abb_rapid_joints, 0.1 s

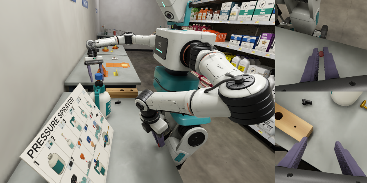R joints 86 55 -95 70 -62 86 -102, 487 -318 128, -18 43 -89, 92 40 0, 70. L joints 84 79 -117 134 -91 72 -105, 180 269 46, -37 -16 -92, -39 92 0, 12. Torso joints 338. Base. Camera 399 787 536, -17 -90 -41, -98 16 6
T_ROB_R: MoveAbsJ [85.6,55.1,-95.4,69.8,-61.9,85.7,-102.0], vmax, fine, tool0;
T_ROB_R: g_MoveTo 70.0;
T_ROB_L: MoveAbsJ [83.9,78.8,-117.3,134.5,-90.6,72.0,-104.7], vmax, fine, tool0;
T_ROB_L: g_MoveTo 12.5;
Set_torso [337.6];
Set_base [0.0,0.0,0.0];

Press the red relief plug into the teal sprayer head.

T_ROB_R: MoveAbsJ [85.6,55.1,-95.4,69.7,-61.9,85.7,-102.0], vmax, fine, tool0;
T_ROB_L: MoveAbsJ [87.8,76.3,-112.3,135.6,-84.2,75.4,-97.4], vmax, fine, tool0;
T_ROB_L: g_MoveTo 0.0;
